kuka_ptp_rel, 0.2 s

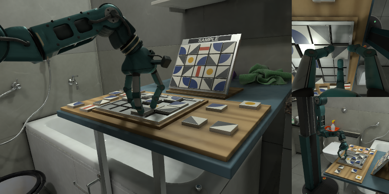R joints 3 -9 115 -15 -68 -160, 387 -45 52, 0 -2 -100, -92 39 -1, 43, tips 0 -28 153, 27 15 153, -27 15 152. Torso joints 811. Base. Camera 43 -473 211, 62 75 -24, 75 -65 -8

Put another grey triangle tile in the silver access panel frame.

PTP_REL {A1 0.01, A2 -0.04, A3 -0.67, A4 -0.06, A5 0.69, A6 0.18}
GRIP(28.2)
